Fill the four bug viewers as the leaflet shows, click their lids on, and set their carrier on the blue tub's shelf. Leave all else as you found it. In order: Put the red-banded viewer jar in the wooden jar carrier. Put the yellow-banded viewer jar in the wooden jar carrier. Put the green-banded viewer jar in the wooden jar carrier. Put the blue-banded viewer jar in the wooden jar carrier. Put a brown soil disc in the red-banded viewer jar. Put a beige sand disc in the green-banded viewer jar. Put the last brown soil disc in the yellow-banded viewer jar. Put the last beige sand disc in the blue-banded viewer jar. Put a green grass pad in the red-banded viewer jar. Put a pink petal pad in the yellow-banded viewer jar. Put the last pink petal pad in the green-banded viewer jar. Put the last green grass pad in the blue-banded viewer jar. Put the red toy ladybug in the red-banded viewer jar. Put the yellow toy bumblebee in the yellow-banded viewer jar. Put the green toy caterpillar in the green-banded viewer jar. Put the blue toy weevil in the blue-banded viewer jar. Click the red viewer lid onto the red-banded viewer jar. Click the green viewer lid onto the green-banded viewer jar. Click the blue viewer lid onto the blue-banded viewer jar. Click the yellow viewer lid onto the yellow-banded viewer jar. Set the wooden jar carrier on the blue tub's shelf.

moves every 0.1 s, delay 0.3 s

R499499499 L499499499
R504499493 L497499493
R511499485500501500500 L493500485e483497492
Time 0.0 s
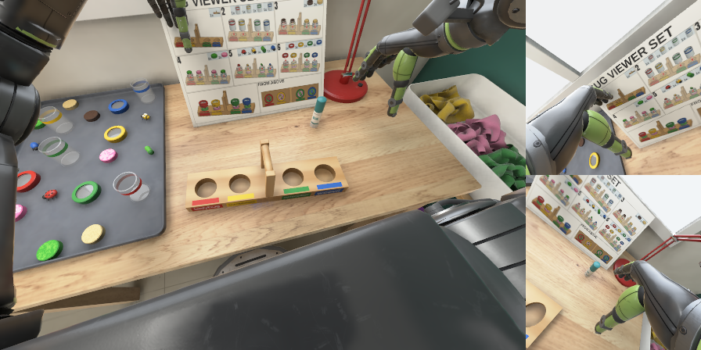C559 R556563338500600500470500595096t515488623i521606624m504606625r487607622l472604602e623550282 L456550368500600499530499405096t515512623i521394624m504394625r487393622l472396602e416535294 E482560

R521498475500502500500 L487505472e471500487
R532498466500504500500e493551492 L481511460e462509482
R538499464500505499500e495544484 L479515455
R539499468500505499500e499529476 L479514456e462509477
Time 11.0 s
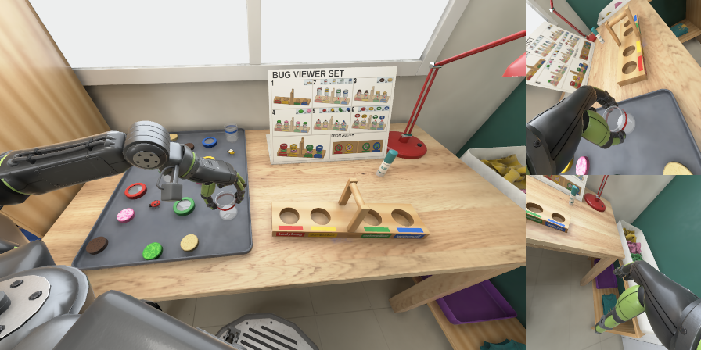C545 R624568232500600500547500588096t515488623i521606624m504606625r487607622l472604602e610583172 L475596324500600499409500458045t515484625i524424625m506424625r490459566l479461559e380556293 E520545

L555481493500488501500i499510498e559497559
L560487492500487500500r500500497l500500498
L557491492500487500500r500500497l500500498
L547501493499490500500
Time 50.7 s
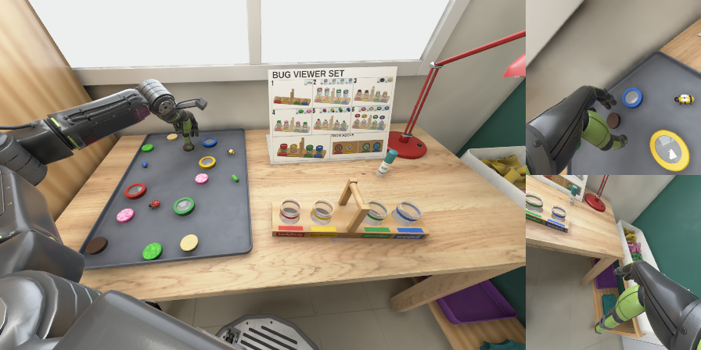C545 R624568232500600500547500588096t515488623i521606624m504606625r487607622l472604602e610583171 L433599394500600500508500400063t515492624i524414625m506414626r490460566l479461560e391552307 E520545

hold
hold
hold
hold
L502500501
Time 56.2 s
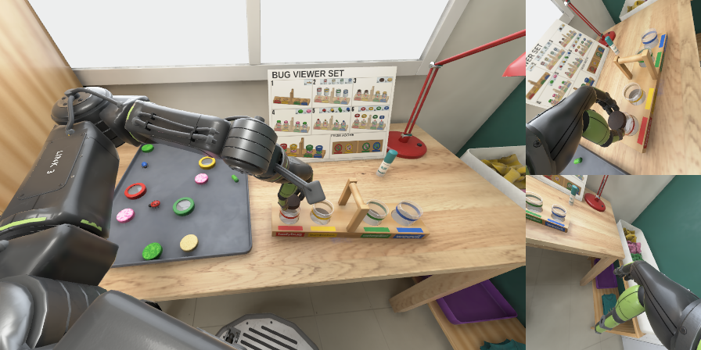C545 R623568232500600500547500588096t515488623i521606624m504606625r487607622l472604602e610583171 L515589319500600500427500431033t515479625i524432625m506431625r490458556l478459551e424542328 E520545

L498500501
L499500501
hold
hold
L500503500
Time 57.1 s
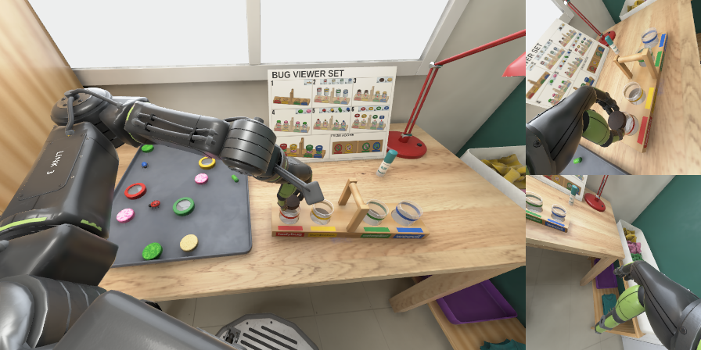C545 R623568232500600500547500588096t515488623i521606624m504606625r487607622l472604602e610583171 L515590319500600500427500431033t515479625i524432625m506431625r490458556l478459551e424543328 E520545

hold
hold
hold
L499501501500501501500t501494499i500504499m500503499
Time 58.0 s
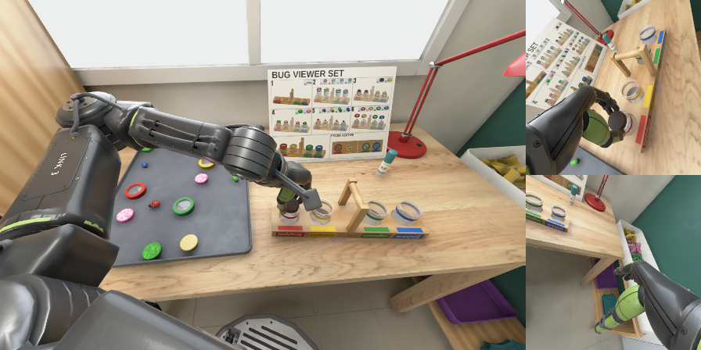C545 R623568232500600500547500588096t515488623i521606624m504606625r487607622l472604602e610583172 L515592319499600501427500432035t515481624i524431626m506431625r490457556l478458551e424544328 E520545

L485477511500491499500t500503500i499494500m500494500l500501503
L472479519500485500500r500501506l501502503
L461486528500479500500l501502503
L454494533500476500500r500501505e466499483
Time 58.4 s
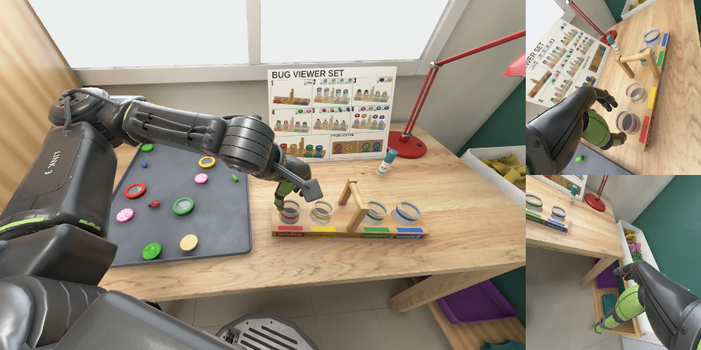C545 R623568232500600500547500588096t515488623i521606624m504606625r487607622l472604602e610583171 L513587320500600501429500429053t515488624i524419626m506420626r490458559l478460554e423543328 E520545

L451498535500474500500r500500502e466500481
L450499535500473500500r500500502l500500501
L451501534500473501500l500500501
L451501535500473501500
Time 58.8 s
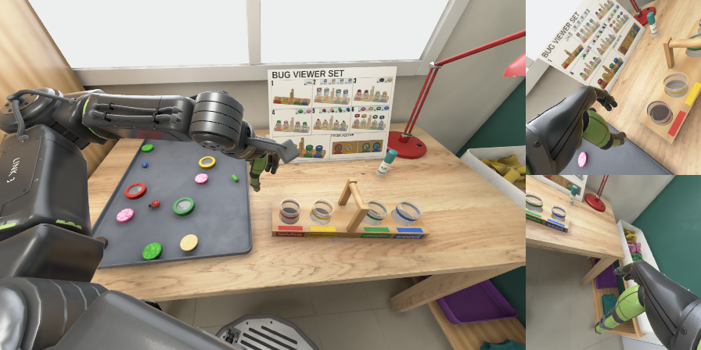C545 R623568232500600500547500588096t515488623i521606624m504606625r487607622l472604602e610583171 L496582332500600501456500410053t515487624i523419626m506419625r490460565l479462557e411541322 E520545

L451501535500474501500l500499501
L451501535500474500500
L451502534500473500500l500499501e486504488
L451502534500473501500e490501491
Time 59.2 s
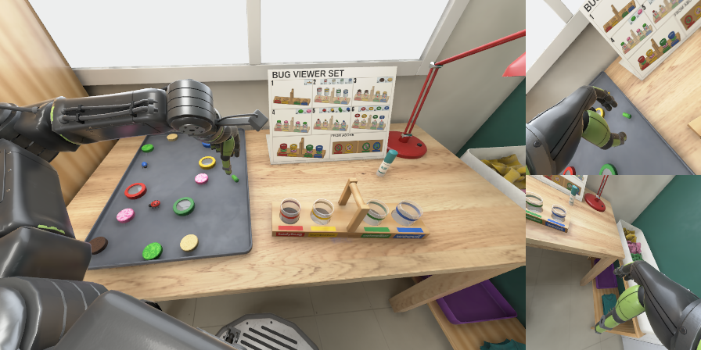C545 R624568232500600500547500588096t515488623i521606624m504606625r487607622l472604602e610583171 L475582347500600500495500400053t515487624i523419626m506419625r490460566l479462558e398543314 E520545

L451501535500474501500e494501494
L451501535500474500500e496502496
L451502535500473500500e500501500
L453502533501474501500
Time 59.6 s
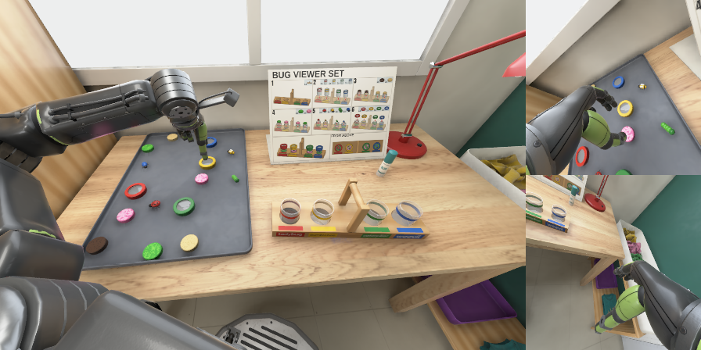C545 R624568232500600500547500588096t515488623i521606624m504606625r487607622l472604602e610583171 L453583362500600500535500406053t515487624i523419626m506419625r490460566l479461559e392545308 E520545

L458501530501477501500
L465501525500481501500
L476500518500487501500
L486500511501492501500
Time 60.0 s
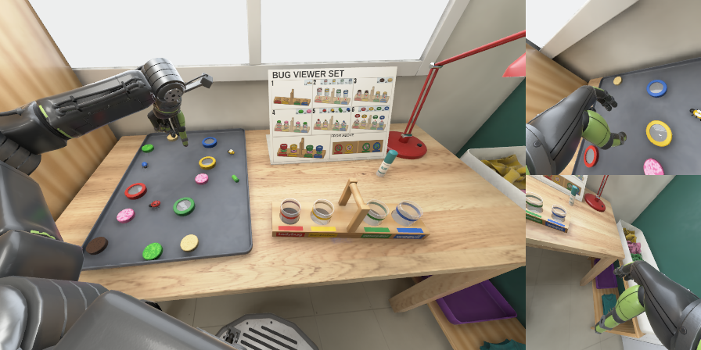C545 R624568232500600500547500588096t515488623i521606624m504606625r487607622l472604602e610583171 L434583375500600500565499424053t515487624i523419626m506419625r490460566l479461560e392546308 E520545

L494500506501496501500
hold
L500500501500500500500
L500500500
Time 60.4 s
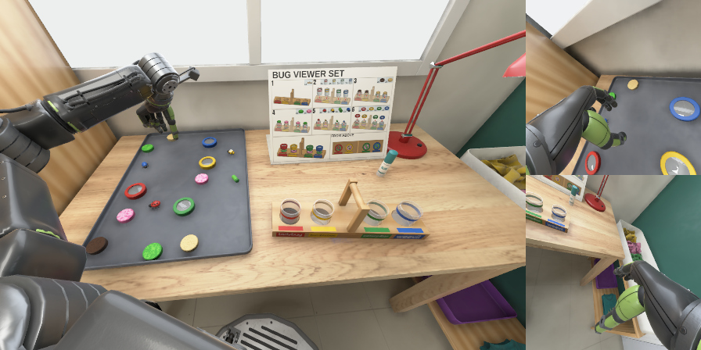C545 R624568232500600500547500588096t515488623i521606624m504606625r487607622l472604602e610583171 L422584383500600500581500441053t515487624i523419626m506419625r490460566l479461560e394546310 E520545

B500500499
B497501490
B492503473
B488504455
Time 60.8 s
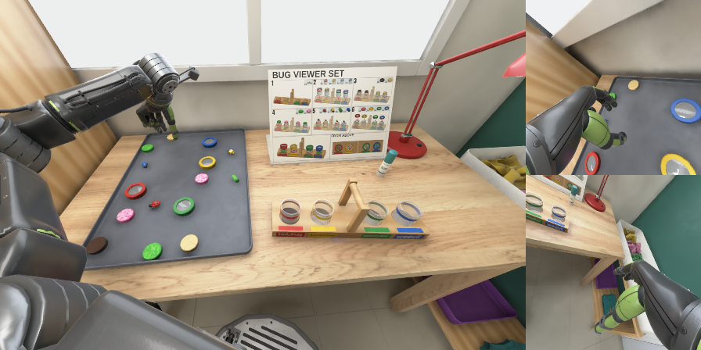C545 R624568232500600500547500588096t515488623i521606624m504606625r487607622l472604602e610583171 L422584383500600500581500441053t515487624i523419626m506419625r490460566l479461560e394546310 E520545

B485505444
B483506440
B484506444
B487505454
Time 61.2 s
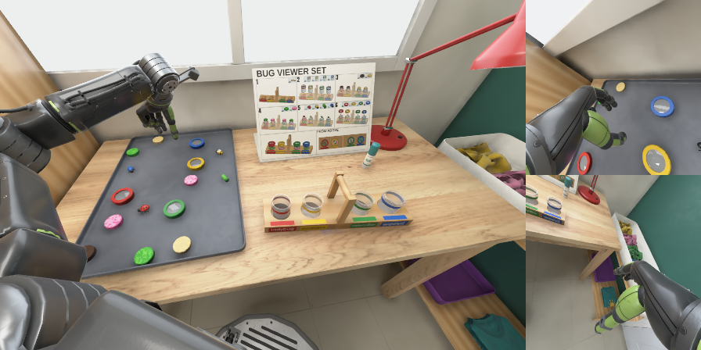C545 R624568231500600500547500588096t515488623i521606624m504606625r487607622l472604602e612583174 L422584383500600500581500441053t515487624i523419626m506419625r490460566l479461560e392546308 E520545

B492503469
hold
hold
hold
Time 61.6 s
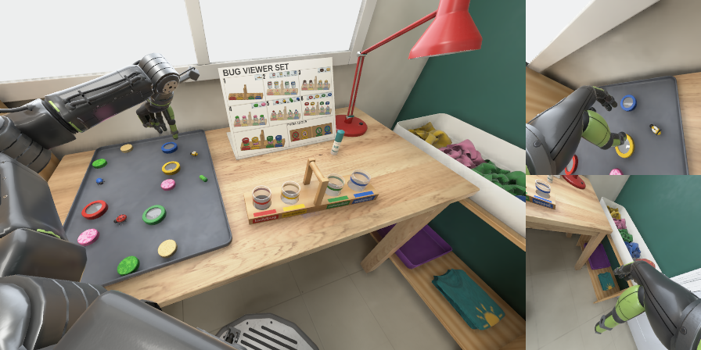C545 R624568232500600500547500588096t515488623i521606624m504606625r487607622l472604602e612583174 L422584383500600500581500441053t515487624i523419626m506419625r490460566l479461560e394546310 E520545

hold
hold
L490501501501497499500t500499500
L478503503502493499500t500494500i500503500m500502500r500500499l500500499
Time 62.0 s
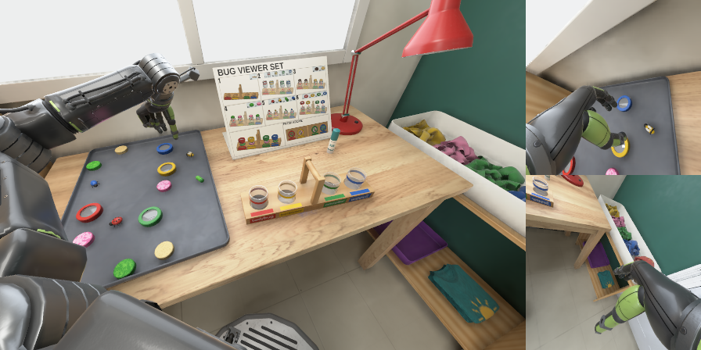C545 R624568232500600500547500588096t515488623i521606624m504606625r487607622l472604602e610583171 L422584383499600500581500441053t515487624i523419626m506419625r490460566l479461560e394546310 E520545

L463507505504489497500t500499500i501500500m500500501r499500500l501500500
L451511506507486496500t500496500i500502500m500503500r500500499
L443514507508483496500t499501500m500501500r500500501l500500501
L439515507508482497500i500501500
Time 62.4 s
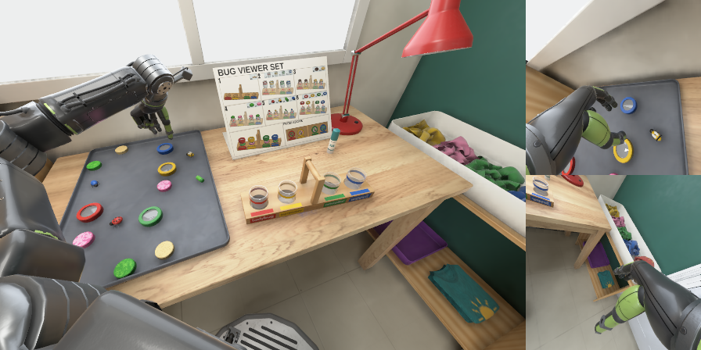C545 R624568232500600500547500588096t515488623i521606624m504606625r487607622l472604602e610583171 L416585384501600502585500447049t516484625i523421626m506420625r490460566l478461559e392547309 E520545

L439517508506481498500
L440518508505481499500t500501500
Re500499500 L448517508503483500500r500500499e502501503
L455515506501486500500e506499508
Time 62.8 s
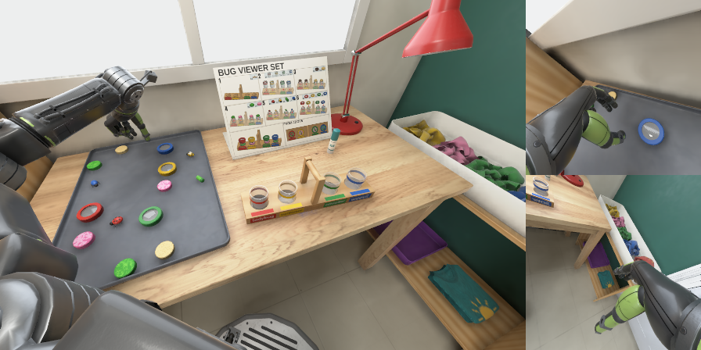C545 R624568232500600500547500588096t515488623i521606624m504606625r487607622l472604602e610583171 L391591388504599514595500470048t515484625i524422626m506421625r490460567l478461560e387550302 E520545

L469510505500490501500
L481507503500494501500
L493503503
L499500501
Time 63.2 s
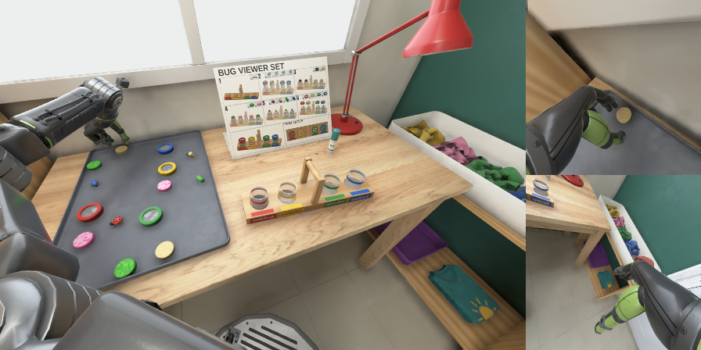C545 R624568232500600500547500588096t515488623i521606624m504606625r487607622l472604602e610583171 L371598390502598518600499492048t515485625i524422626m506421625r490460566l478461560e387552303 E520545

hold
L501499500500499500500
hold
hold
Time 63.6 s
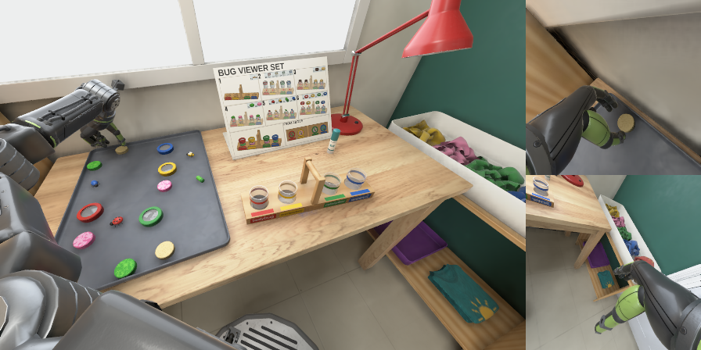C545 R624568232500600500547500588096t515488623i521606624m504606625r487607622l472604602e610583171 L365600391501598518600500497048t515485625i524422626m506421625r490460566l478461560e389552305 E520545

hold
hold
L502499500
L503499500
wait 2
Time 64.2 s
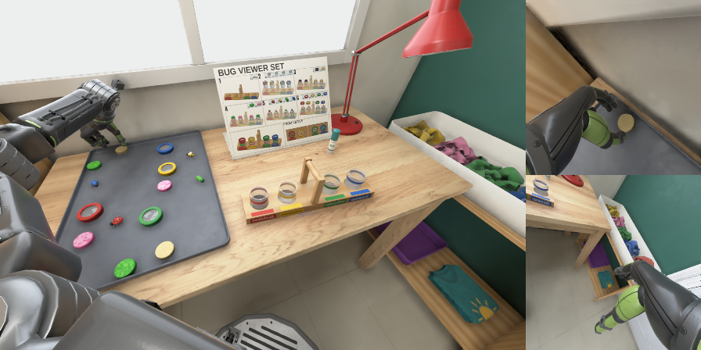C545 R624568232500600500547500588096t515488623i521606624m504606625r487607622l472604602e610583171 L365600391501598518600499498048t515485625i524422626m506421625r490460566l478461560e389552305 E520545

hold
L500506503500500501500
L501512505
L501513505
L501510503
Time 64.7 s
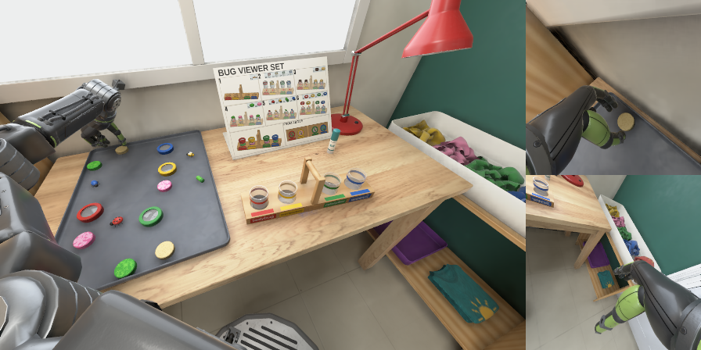C545 R624568232500600500547500588096t515488623i521606624m504606625r487607622l472604602e610583171 L366600391501598518600500498048t515485625i524422626m506421625r490460566l478461560e389552305 E520545

L501509501
L501508501
hold
L501501500
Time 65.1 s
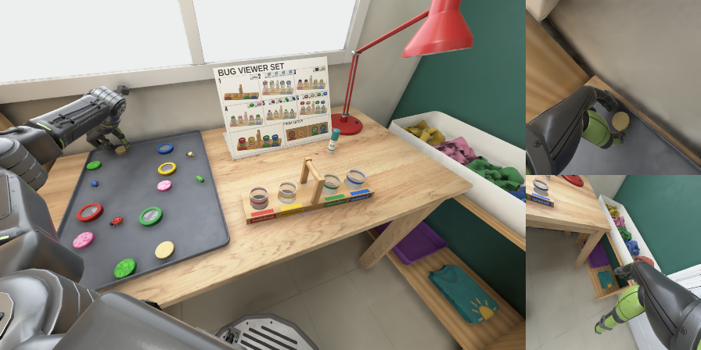C545 R624568231500600500547500588096t515488623i521606624m504606625r487607622l472604602e610583171 L366605392500598518600500498048t515485625i524422626m506421625r490460566l478461560e390554306 E520545

hold
hold
L500499500t500495500i500506500m500505500
L500499500500501500500
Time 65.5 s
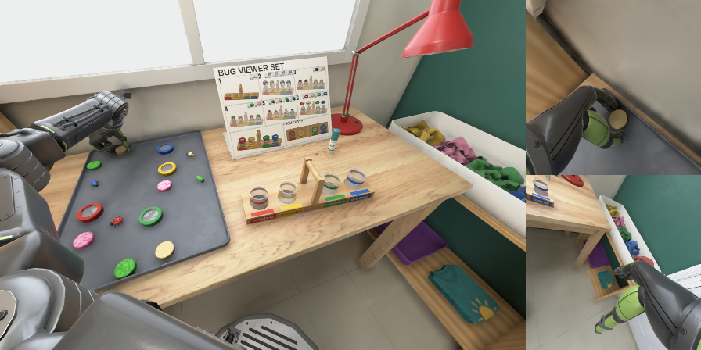C545 R624568232500600500547500588096t515488623i521606624m504606625r487607622l472604602e610583171 L366608393500598518600500498048t515485625i524422626m506421625r490460566l478461560e390554307 E520545

Lt500495500i500506500m500505500
L501499501500500500500t500496500i500506500m500505500
Lt500496500i500506500m500505500
Lt500500499i500501500m500505500
L500500500m500505500
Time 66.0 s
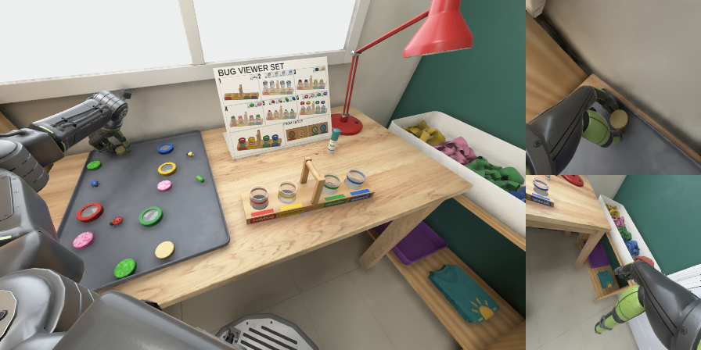C545 R624568232500600500547500588096t515488623i521606624m504606625r487607622l472604602e610583171 L366608392500598518600500497038t515480625i524427626m506426625r490460566l478461560e390554306 E520545

Lm500505500
Lm500505500
Lt500496500i500504499m500501499l500500499
Lt501492500i499505499m500501499r500500497l501500497
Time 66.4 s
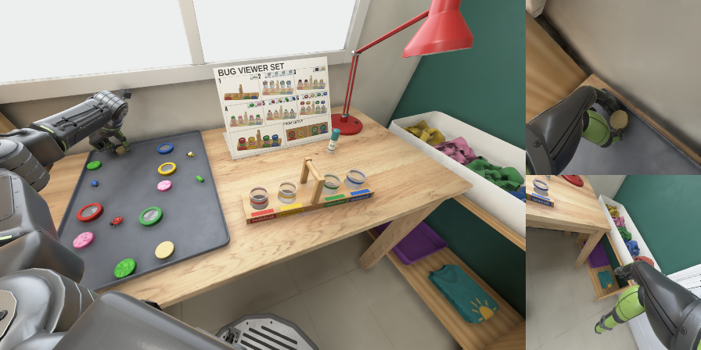C545 R624568232500600500547500588096t515488623i521606624m504606625r487607622l472604602e610583171 L366608393500598518600500497034t515480624i524429626m506432625r490460566l478461560e390554306 E520545

hold
Lt501491499i499505499m500503499r500500497l501500497
Lr500500497l500500498
Ll500500498
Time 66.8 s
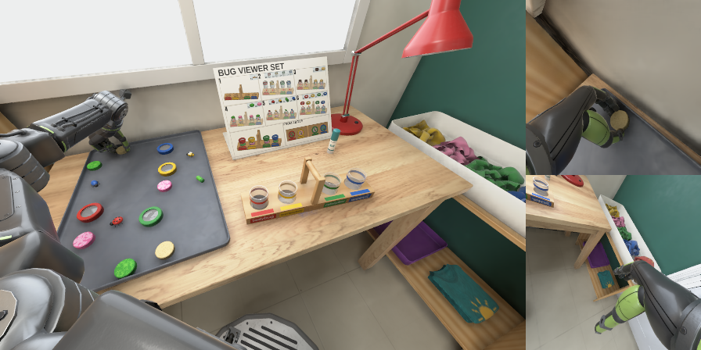C545 R624568232500600500547500588096t515488623i521606624m504606625r487607622l472604602e610583171 L366608393500598518600500497032t515480624i524431625m506434625r490460564l479461558e390554306 E520545

L501498500r500500497l500499498
L502490500t500492499l501499498
L506480499500502500500r500499497l500499498
L520472496500507500500
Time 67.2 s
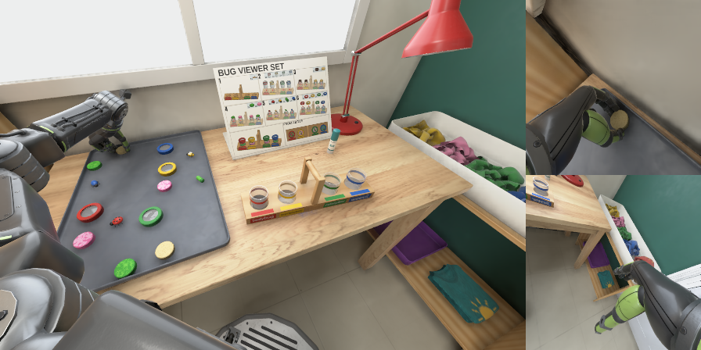C545 R624568232500600500547500588096t515488623i521606624m504606625r487607622l472604602e610583171 L366608393500598518600500497032t515479624i524431625m507434625r490460561l479461555e390554306 E520545

L537468492500511500500
L551471488500515500500r499499499l500499498
L559475487500518500500t501490498i500506499m500504499
L562479486499520500500t501489498r500499499
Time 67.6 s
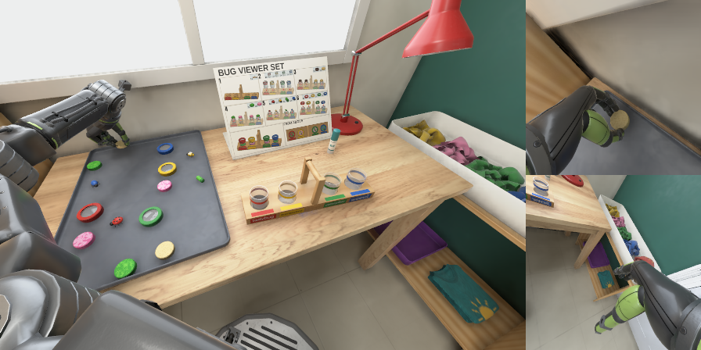C545 R624568231500600500547500588096t515488623i521606624m504606625r487607622l472604602e610583171 L372599391502598518600500490032t514479625i524431625m507434625r490459558l478459553e388552304 E520545

L564481486499520500500m499505498r500499499e499494497
L565483486499520500500t501489498e502493502
L565483486499520499500i499507498r500499499e505494506
L565484486499521499500e507495509
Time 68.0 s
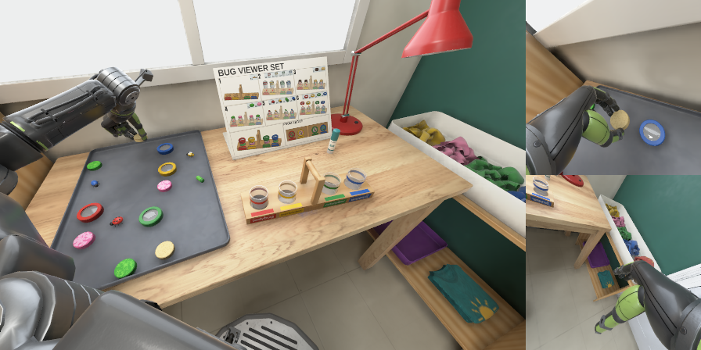C545 R624568232500600500547500588096t515488623i521606624m504606625r487607622l472604602e610583171 L394589386505598518595501468031t514479624i524431626m507434625r490458557l478458551e384551299 E520545

L564484486499521500500e511493513
L565485486499520500500e514492516
L565485486499520499500e517491518
L564485485499520499500
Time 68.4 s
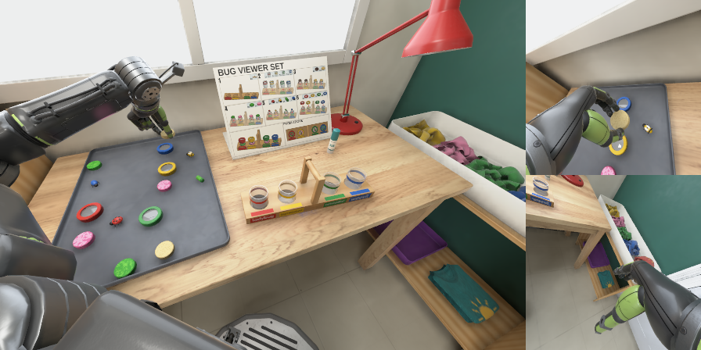C545 R624568232500600500547500588096t515488623i521606624m504606625r487607622l472604602e610583171 L425580378510598515578501438031t514479624i524431625m506435625r490457556l478458551e386548301 E520545

L564485485500520500500t501491498i499506499m500503499
L564486485500520500500t501492498i499505499m501502499
L564486485499521499500t501490498e528487520
L564487485499521499500t501492499m500502500
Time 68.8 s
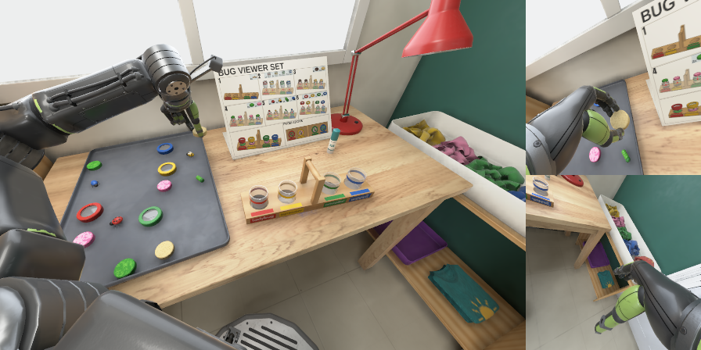C545 R624568232500600500547500588096t515488623i521606624m504606625r487607622l472604602e610583171 L453574371514598510556501417031t514479624i524431625m506435625r490457556l478458551e393544309 E520545

L563487485500521500500t501491499
L564489484500522500500t501492499
L563490484500522499500t501491498m500503499e537491516
L563494483500522499500e538492514
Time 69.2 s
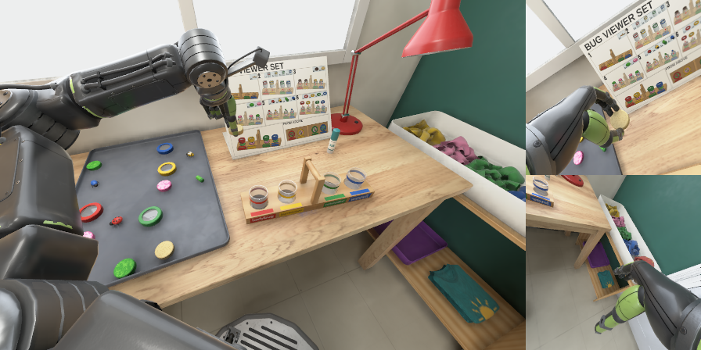C545 R624568232500600500547500588096t515488623i521606624m504606625r487607622l472604602e610583171 L482568364516599505527500404031t514479624i524431625m506434625r490457556l478458551e406539319 E520545

L563497482500523499500i499506499e539494512
L562504481500525499500t502489498i499507499m500504499e539501511
L560511481500527500500e536505509
L555521481500528500500
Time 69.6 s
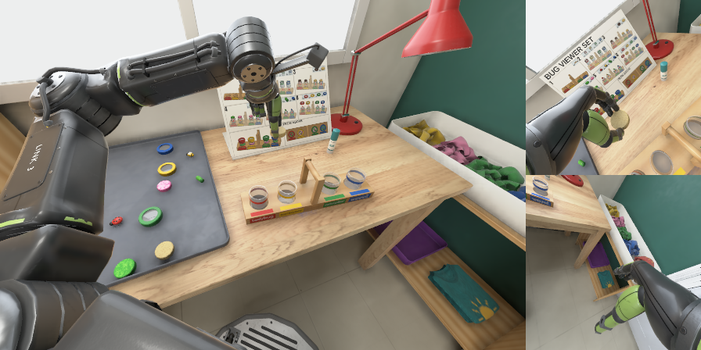C545 R624568232500600500547500588096t515488623i521606624m504606625r487607622l472604602e610583171 L510565357517599499494500400031t514479624i524431625m506434625r490457556l478458551e423536326 E520545

L549531481500528499500t501489498
L538538484500524499500
L527539488500519499500
L516532493500512499500
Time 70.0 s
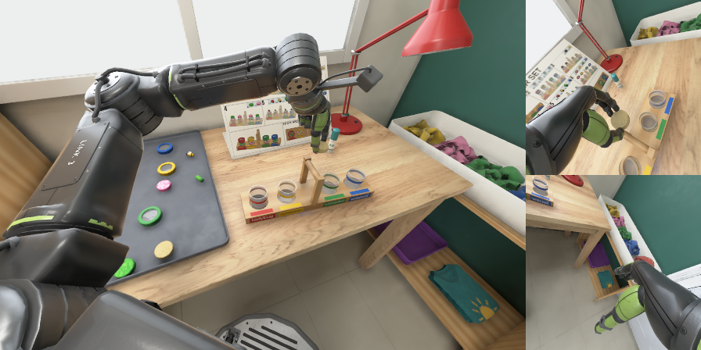C545 R623568232500600500547500588096t515488623i521606624m504606625r487607622l472604602e610583171 L535571347514599492454499411031t515479624i524431626m506435625r490457556l478458551e439537330 E520545

L506523497500505499500
L500512500t501491499m500503499
Lt500493499i499505499m500502499
hold
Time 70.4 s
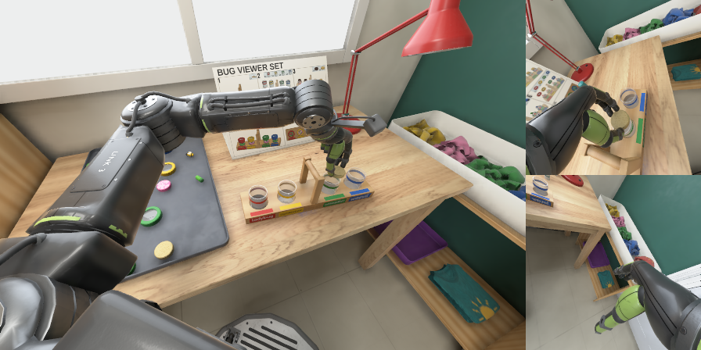C545 R623568232500600500547500588096t515488623i521606624m504606625r487607622l472604602e610583171 L546585342512599488434499425031t515479624i524431626m506435625r490457556l478458551e447547332 E520545

hold
hold
hold
L497500501
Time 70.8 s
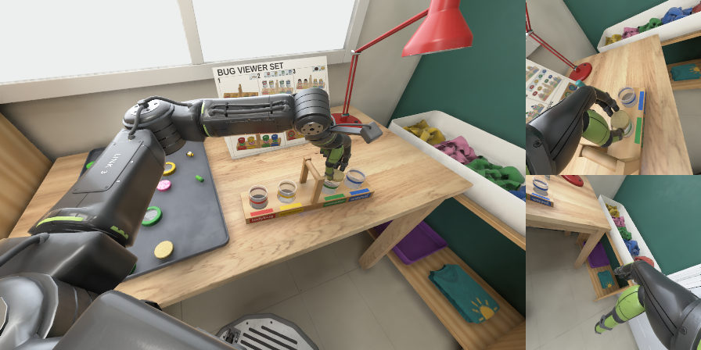C545 R623568232500600500547500588096t515488623i521606624m504606625r487607622l472604602e610583171 L546588342513598488434500425031t515479624i524431626m506434625r490457556l478458551e447549332 E520545

hold
L498499500
hold
hold
L499503504e499499500
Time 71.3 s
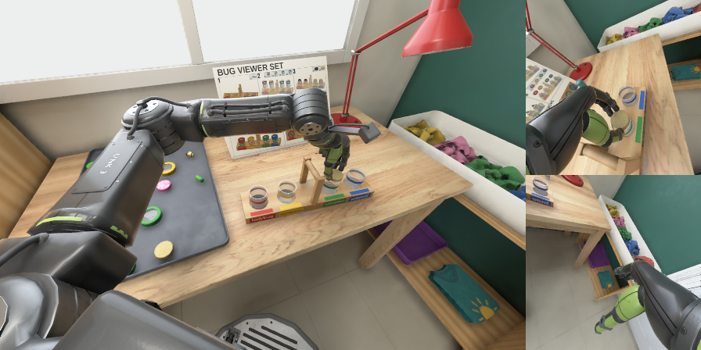C545 R623568232500600500547500588096t515488623i521606624m504606625r487607622l472604602e610583171 L546588342513598488434500425031t514479624i524431626m506434625r490457556l478458551e446549332 E520545

L498507507e498500500
L497508506
L498507502
hold
L500501500
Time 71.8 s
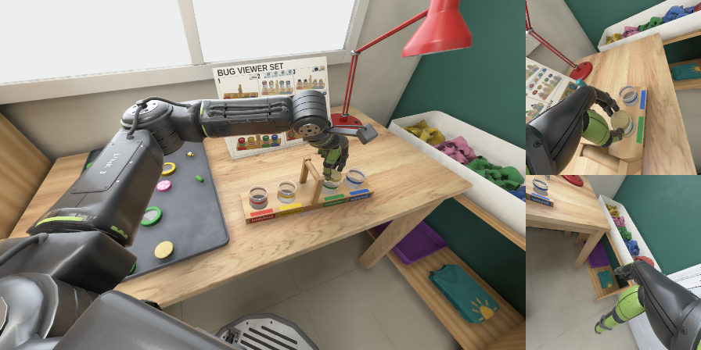C545 R623568232500600500547500588096t515488623i521606624m504606625r487607622l472604602e610583171 L546589343513598488434500425031t514479624i524431626m506434625r490457556l478458551e446549332 E520545

hold
L499500500
Lt501493499i499504499m500501500
Lt500498500i500501500
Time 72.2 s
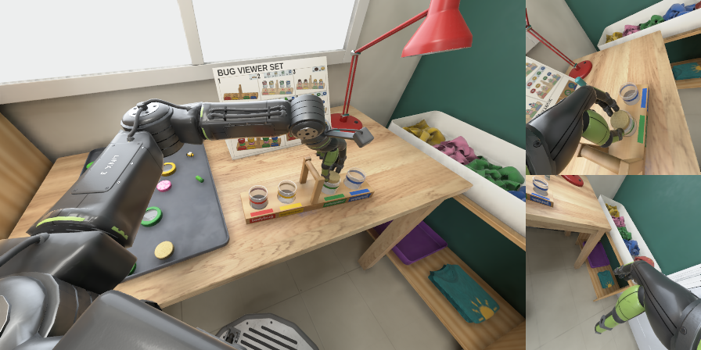C545 R623568232500600500547500588096t515488623i521606624m504606625r487607622l472604602e610583171 L545592344513598488434500425031t514479624i524431626m506434625r490457556l478458551e445550332 E520545

Lt500501500i500499500m500499500
Lt500503500i500497500m500497500
L499499501t500505500i500495500m500494500
L498490501t500510499i500489499m500484500r500502504l500502504
L496478500t501505500i500491499r500501503l500501503
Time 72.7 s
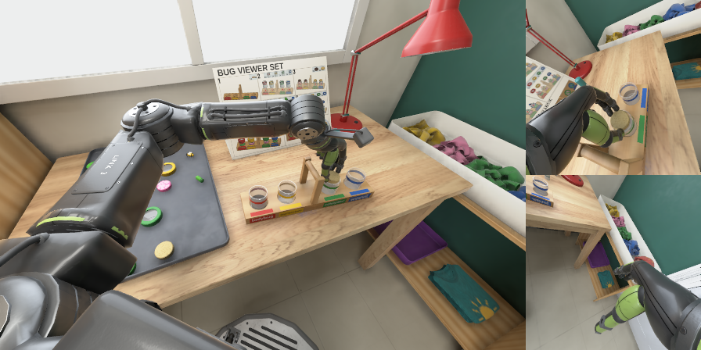C545 R623568232500600500547500588096t515488623i521606624m504606625r487607622l472604602e610583171 L545592344513598488434500425033t514480624i524430626m506434625r490457556l478458551e445550332 E520545

L486465500500498500500m500493500r500502507l501502505
L474458499500496500500i500499500l500500503
L458463497502494502500t500499500r500500504l500500503
L445474495503494504500r500500502l500500502e460483491
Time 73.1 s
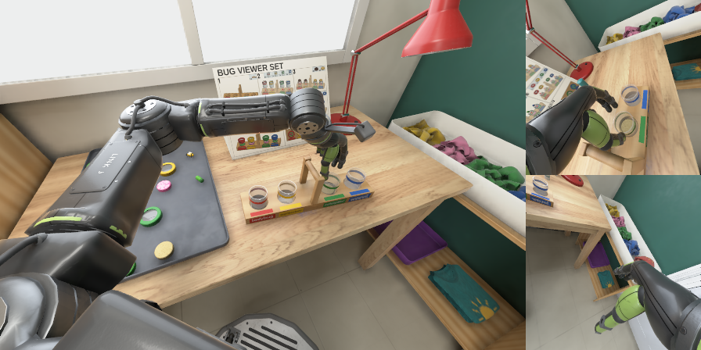C545 R623568232500600500547500588096t515488623i521606624m504606625r487607622l472604602e610583171 L545589344513598488434500425050t514487624i524422625m506423625r490458558l478460553e445548332 E520545

L438487494503494505500r500500502e452488487
L436498493503495506500l501500501
L434505493503496506500l501500501
L435507493502496505500r500500501
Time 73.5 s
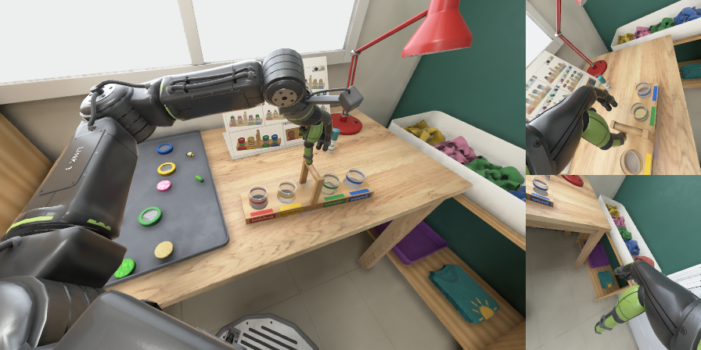C545 R623568232500600500547500588096t515488623i521606624m504606625r487607622l472604602e610583171 L528573343511599492440501420052t515487624i524419625m506419625r490459564l478460557e431541330 E520545

L435510492502496505500l500501501
L436511492502496504500
L436512492501496503500
L435512492500496502500
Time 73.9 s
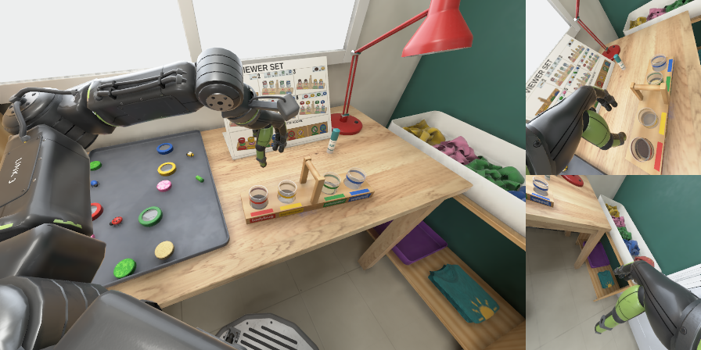C545 R623568232500600500547500588096t515488623i521606624m504606625r487607622l472604602e610583171 L500573340504600498446501416052t515487624i524419625m506419625r490460566l479460559e409542321 E520545

L436512492499496501500
L437512491499496501500
L443510492500496501500
L452509493500497500500e480510443
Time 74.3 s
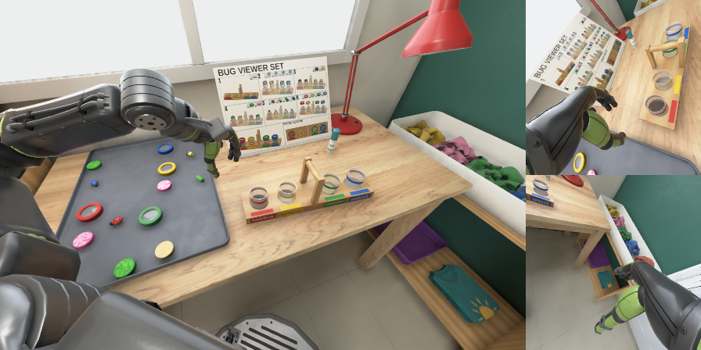C545 R624568232500600500547500588096t515488623i521606624m504606625r487607622l472604602e610583171 L472578336500600501451501413052t515487624i524419625m506419625r490460566l479461559e386548301 E520545

Re501500501 L466507495499498500500e489510460
L479504498499498500500
L491502501
L498501501
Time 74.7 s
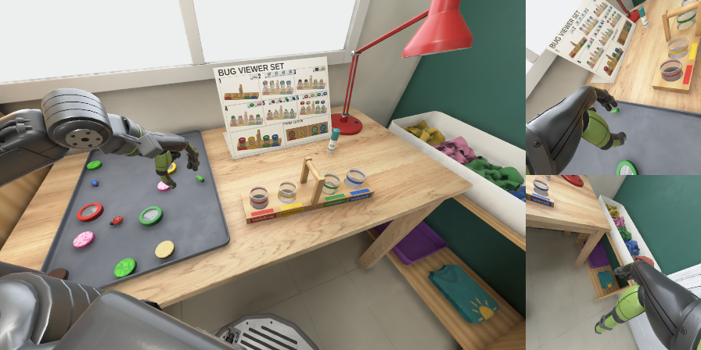C545 R624567232500600500547500588096t515488623i521606624m504606625r487607622l472604602e611583172 L447582332500600500456500410052t515487624i524419625m506419625r490460566l479461559e372553273 E520545

hold
hold
hold
hold
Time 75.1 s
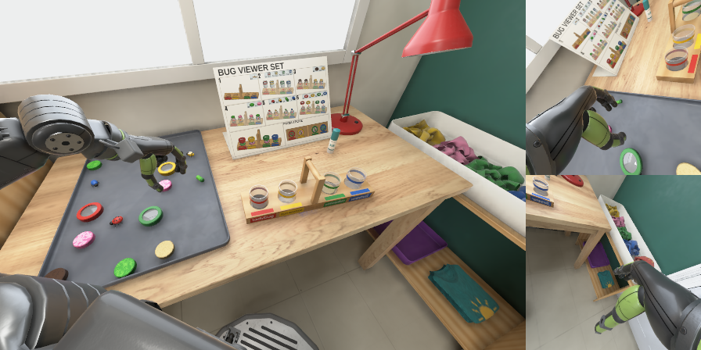C545 R624568232500600500547500588096t515488623i521606624m504606625r487607622l472604602e611583172 L441584331500600500458500409052t515487624i524419625m506420625r490460566l479461559e371555267 E520545

L501500501
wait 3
B500499504
B501497516
B501494533
B501491549
B502489559
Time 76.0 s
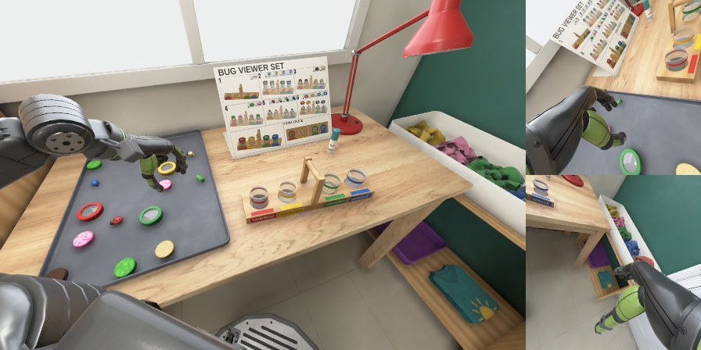C545 R624568232500600500547500588096t515488623i521606624m504606625r487607622l472604602e611583172 L442584331500600500458500409052t515487624i524419625m506419625r490460566l479461559e371554267 E520545

B503488564
B502488565
B502489560
B502491548
